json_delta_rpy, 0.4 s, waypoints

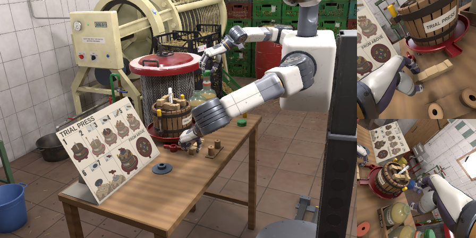R 508 -214 1088, 34 0 -94, 76 59 28, 32, tips 15 23 125, 24 70 125, 7 70 125, -10 40 66, -22 39 59. L 499 107 806, 2 -25 -97, -99 13 -5, 38, tips 15 -20 124, 24 -73 125, 7 -74 125, -10 -40 66, -22 -39 59. Base. Camera 25 1417 1530, 35 -86 -38, -93 -35 -7

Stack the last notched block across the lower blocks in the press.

{"right": {"position": {"x": 0.1, "y": 0.0, "z": 0.2}, "grip": 0.34, "thumb": {"thumb_x": 0.1, "thumb_y": 0.0, "thumb_z": 0.0}, "index": {"index_x": 0.0, "index_y": -0.1, "index_z": 0.0}, "middle": {"middle_x": 0.0, "middle_y": -0.1, "middle_z": 0.0}, "ring": {"ring_x": -0.1, "ring_y": 0.0, "ring_z": -0.5}, "little": {"little_x": 0.9, "little_y": 0.1, "little_z": -0.7}}, "left": {"position": {"x": 0.7, "y": 0.3, "z": -0.3}, "grip": 0.29, "thumb": {"thumb_x": 0.0, "thumb_y": -5.0, "thumb_z": 0.0}, "index": {"index_x": 0.0, "index_y": 5.0, "index_z": 0.0}, "middle": {"middle_x": 0.0, "middle_y": 5.3, "middle_z": 0.9}, "ring": {"ring_x": 0.0, "ring_y": 0.1, "ring_z": -0.3}, "little": {"little_x": 0.2, "little_y": 0.0, "little_z": -0.4}}, "base": {"forward": 0.1, "left": 0.2, "turn_left": 0.0}}
